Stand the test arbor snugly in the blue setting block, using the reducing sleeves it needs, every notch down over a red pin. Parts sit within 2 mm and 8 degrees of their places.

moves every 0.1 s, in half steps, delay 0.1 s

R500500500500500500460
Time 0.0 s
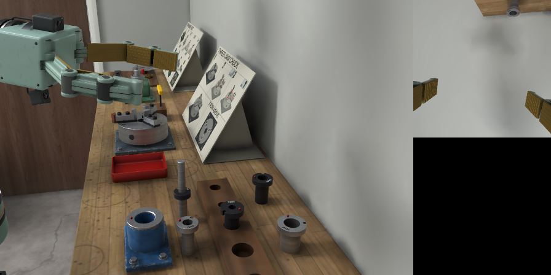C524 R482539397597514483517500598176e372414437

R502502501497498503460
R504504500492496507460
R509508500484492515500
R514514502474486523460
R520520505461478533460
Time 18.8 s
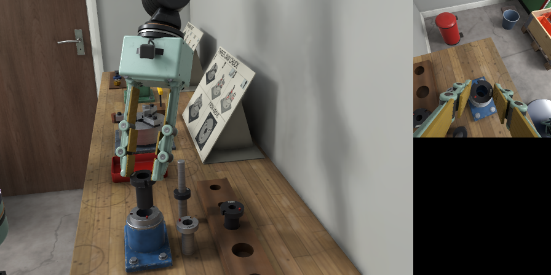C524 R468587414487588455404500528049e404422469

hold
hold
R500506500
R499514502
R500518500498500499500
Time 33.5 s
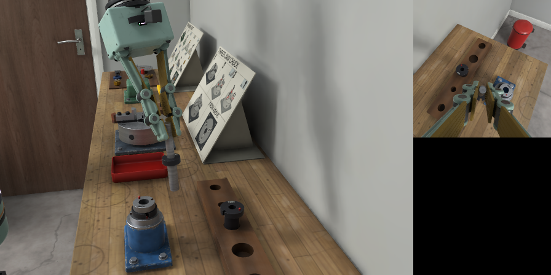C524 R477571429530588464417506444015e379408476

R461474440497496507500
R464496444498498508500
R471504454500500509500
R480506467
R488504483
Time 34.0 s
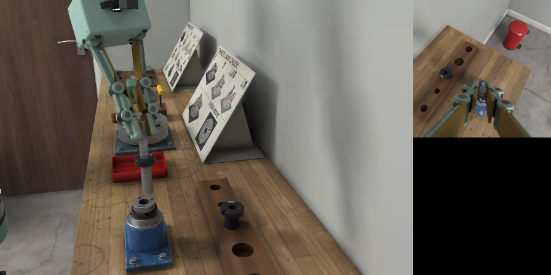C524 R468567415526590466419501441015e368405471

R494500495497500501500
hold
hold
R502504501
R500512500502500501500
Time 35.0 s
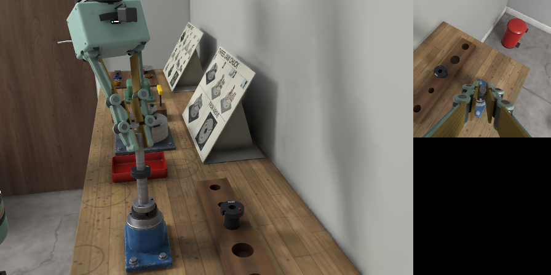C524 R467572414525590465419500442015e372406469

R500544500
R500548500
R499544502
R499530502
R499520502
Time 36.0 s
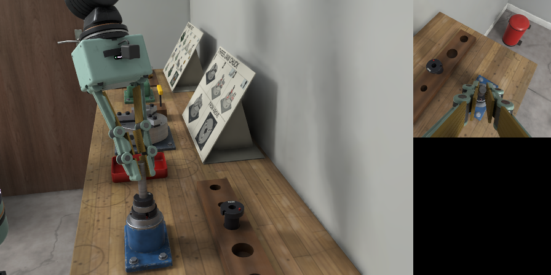C524 R467587414525590465419500441015e384412465

hold
R500502500500500500527
hold
hold
hold
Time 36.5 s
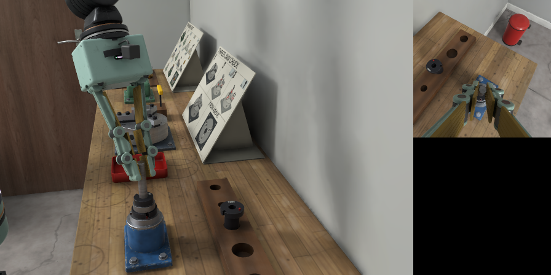C524 R467587414525590465419500442022e384412464

hold
hold
R499490502
R497474505
R493446510
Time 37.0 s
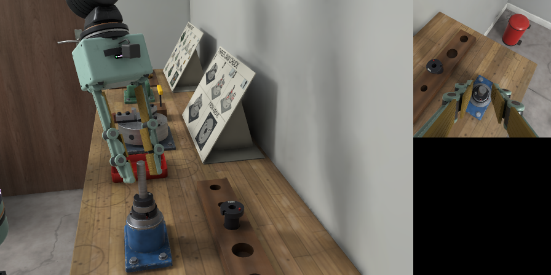C524 R467586414525590465419500442042e384412465

R491414514
R488394516
R487388518
R489406515
R493434510
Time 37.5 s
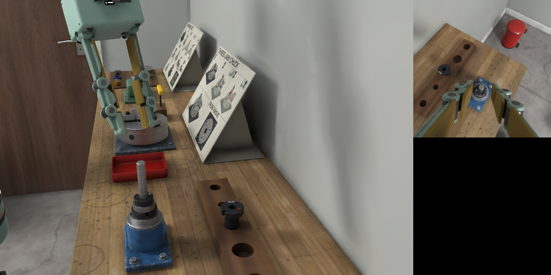C524 R464561418525590465419500441042e364403473

R497466505
R499488502
hold
hold
hold
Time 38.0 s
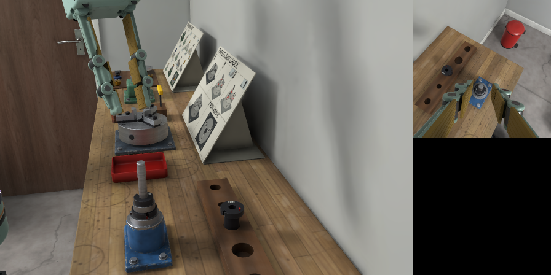C524 R463555419525590465419500442042e357401475

hold
hold
hold
hold
hold
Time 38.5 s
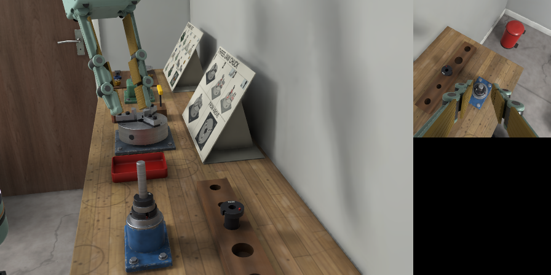C524 R463555419525590465419500442042e357401475

done
